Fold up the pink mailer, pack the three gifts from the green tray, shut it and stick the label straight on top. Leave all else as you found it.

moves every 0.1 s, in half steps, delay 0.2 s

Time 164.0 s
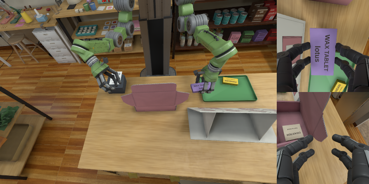C556 R447649361556564447462464415040t518472646i518528646m482528647r482472646e439645457 L560678369485599499495500600049t518533646i518467646m482467646r482533646e563630446

L374496500500508503500
L375498502
L375498506498504501500
L376500508500504500500
L375498506498504501500
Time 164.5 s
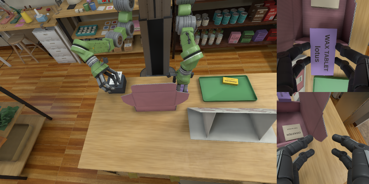C556 R447649361556564447462464415040t518472646i518528646m482528647r482472646e439645457 L523678369485599500501500600049t518533646i518467646m482467646r482533646e549629445

L375500506498504501500
L380504506500504503500
L400520506
L426542505
L462562505
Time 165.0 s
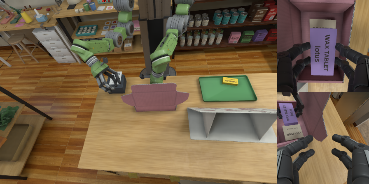C556 R447649361556564447461464415040t518472646i518528646m482528647r482472646e439645457 L492681371485599501504499600049t518533646i518467646m482467646r482533646e533626441

L491570501
L506562501
L506544501
L504534502
L502530503t500492499i500512498m500512498r500488498
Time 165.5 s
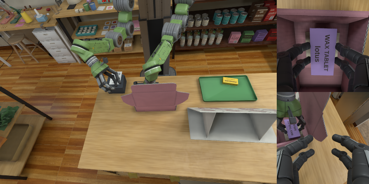C556 R447649361556564447462464415040t518472646i518528646m482528647r482472646e439645457 L489695371484599501503500600049t518533646i518467646m482467646r482533646e531634441

L502518503t500497500i500504500m500504500r500496500
L504506502t500501500i500499500m500499500r500501500
Lt500501500i500499500m500499500r500501500
Lt500502500i500498500m500498500r500502500
Lt500502500i500498500m500498500r500502500
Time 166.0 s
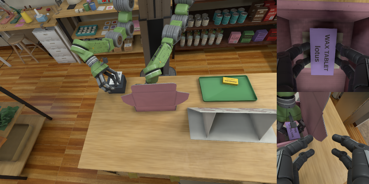C556 R447649362556564447462464415040t518472646i518528646m482528647r482472646e439645457 L489700371484599500504500600053t518534646i518465647m482465646r482534646e531637441

Lt500505500i500495500m500495500r500505500
Lm500495500r500506500
Lr500506500
Lm500497500r500505500
L502494503
L502470503
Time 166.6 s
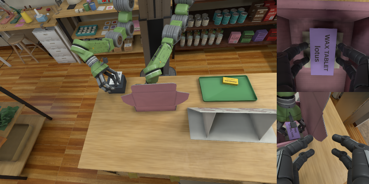C556 R447649362556564447462464415040t518472646i518528646m482528647r482472646e439645457 L489700371484599501503500600063t518539646i518460646m482460646r482541646e531637441

L504442502r500499500
L516416501m500501500
L536408502t500503500i500497500m500498500r500501500
L574428502502496499500t500509500i500491500m500492500r500507500
L610460504500490497500t500514500i500486500m500486500r500513500
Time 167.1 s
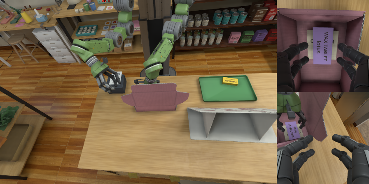C556 R447649362556564447462464415040t518472646i518528646m482528647r482472646e439645457 L494682370484599500503501600066t518541646i518459647m482459646r482542646e533629442

L628486506500482497500t500513500i500487500m500487500r500512500
L634494507500478497500r500508500
L634498507502476496500
L632498508502476496500
L631500513502472496500
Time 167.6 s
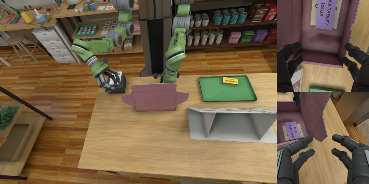C556 R447649362556564448462464415040t518472646i518528646m482528647r482472646e439645457 L523679371486599498488501599094t518555647i518445647m482445646r482555647e547630447

L629502520502468496500
L627504529504464495500
L626504534504460495500
L626504537504458495500
L624504535504458495500
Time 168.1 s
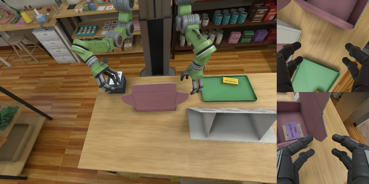C556 R447649362556564448462464415040t518472646i518528646m482528647r482472646e438645457 L561679377490599496455499589095t518556646i518445647m482445646r482555647e561632455

L624506535505458494500
L624506535505458494500
L622506535504460495500
L622506535504460495500
L623504536504458495500
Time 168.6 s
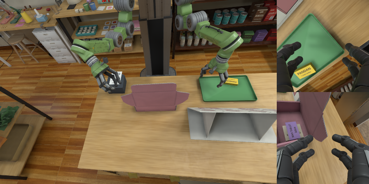C556 R447649361556564447462464415040t518472646i518528646m482528647r482472646e439645457 L594681386495600497425498566095t518556646i518445647m482445646r482555647e572634460

L619506534504456495500
L604518530504454495500
L582528523504452495500
L544520514502468496500
L513506505
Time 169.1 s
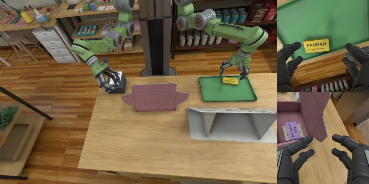C556 R447649362556564447462464415040t518472646i518528646m482528647r482472646e439645457 L620685393499600500406499533095t518556646i518445647m482445646r482555647e583634460

hold
hold
hold
hold
hold
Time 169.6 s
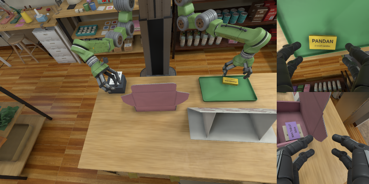C556 R447649362556564447462464415040t518472646i518528646m482528647r482472646e439645457 L622686394500600500404500528095t518556646i518445647m482445646r482555647e583634460

L500500500
hold
L498498501
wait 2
L500530503
L498560501
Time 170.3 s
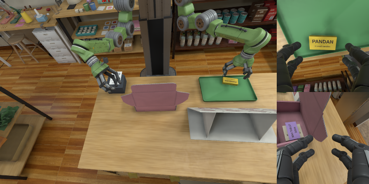C556 R447649362556564447462464415040t518472646i518528646m482528647r482472646e439645457 L622687393500600500404500528095t518556646i518445647m482445646r482555647e583634460

L498562501
L500546500
L501538502
L500534503
L500520503
